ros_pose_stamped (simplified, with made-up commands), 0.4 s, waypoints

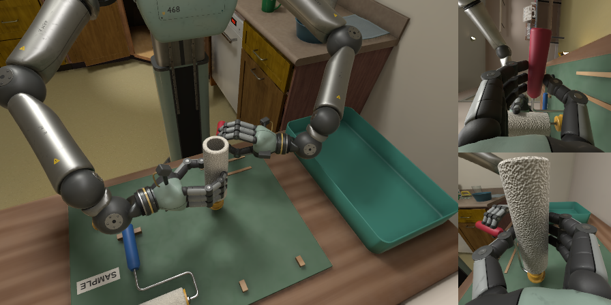R 573 -92 166, -13 99 -1, 99 13 3, 49, tips 0 -38 144, 23 28 146, 0 28 146, -23 28 147. L 442 -19 126, -45 -89 -4, 2 4 -100, 21, tips 0 22 144, 23 -17 146, 0 -17 146, -23 -17 146. Base. Camera 949 -224 677, -62 27 -74, 37 93 3
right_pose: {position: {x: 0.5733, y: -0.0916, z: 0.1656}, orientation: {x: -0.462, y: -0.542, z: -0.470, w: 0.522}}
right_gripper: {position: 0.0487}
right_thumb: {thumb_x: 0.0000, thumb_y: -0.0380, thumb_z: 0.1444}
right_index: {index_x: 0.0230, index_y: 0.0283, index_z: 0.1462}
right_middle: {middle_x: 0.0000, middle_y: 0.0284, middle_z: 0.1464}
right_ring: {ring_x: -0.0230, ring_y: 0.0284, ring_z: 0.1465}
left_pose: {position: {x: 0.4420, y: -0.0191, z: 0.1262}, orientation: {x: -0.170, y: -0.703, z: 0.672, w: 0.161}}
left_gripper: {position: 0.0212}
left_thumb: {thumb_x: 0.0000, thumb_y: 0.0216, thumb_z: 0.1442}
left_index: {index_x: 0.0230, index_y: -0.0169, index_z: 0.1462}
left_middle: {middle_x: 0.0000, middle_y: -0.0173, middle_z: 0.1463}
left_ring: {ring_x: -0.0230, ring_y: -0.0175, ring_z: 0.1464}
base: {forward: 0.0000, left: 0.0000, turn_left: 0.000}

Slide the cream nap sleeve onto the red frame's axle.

right_pose: {position: {x: 0.5739, y: -0.0932, z: 0.1609}, orientation: {x: -0.468, y: -0.540, z: -0.464, w: 0.525}}
right_gripper: {position: 0.0338}
right_thumb: {thumb_x: 0.0000, thumb_y: -0.0029, thumb_z: 0.1327}
right_index: {index_x: 0.0230, index_y: 0.0074, index_z: 0.1402}
right_middle: {middle_x: 0.0000, middle_y: 0.0085, middle_z: 0.1412}
right_ring: {ring_x: -0.0230, ring_y: 0.0074, ring_z: 0.1405}
left_pose: {position: {x: 0.4420, y: -0.0190, z: 0.1261}, orientation: {x: -0.168, y: -0.703, z: 0.671, w: 0.162}}
left_gripper: {position: 0.0062}
left_thumb: {thumb_x: 0.0000, thumb_y: -0.0095, thumb_z: 0.1283}
left_index: {index_x: 0.0230, index_y: 0.0001, index_z: 0.1397}
left_middle: {middle_x: 0.0000, middle_y: 0.0001, middle_z: 0.1397}
left_ring: {ring_x: -0.0230, ring_y: 0.0016, ring_z: 0.1384}
base: {forward: 0.0000, left: -0.0001, turn_left: 0.000}
